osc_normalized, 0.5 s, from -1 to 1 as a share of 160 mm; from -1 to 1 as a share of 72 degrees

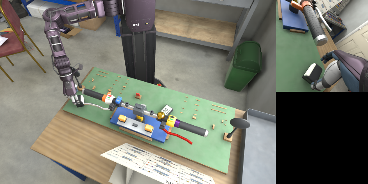R 455 -409 937, -14 -1 -99, 99 7 -14, 66, tips 12 0 104, 20 79 105, 5 79 105, -8 34 55, -18 33 50. Base. Camera 1063 -110 1725, -59 4 -80, 12 99 -5

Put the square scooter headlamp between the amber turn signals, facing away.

[-0.002, -0.002, -0.102, -0.007, 0.005, -0.007, -0.68, 0.000, 0.000, 0.000, 0.000, 0.000, 0.000, 0.000, 0.000, 0.000, 0.000, 0.000, 0.000, 0.000, 0.000, 0.000, 0.000, 0.000, 0.000]
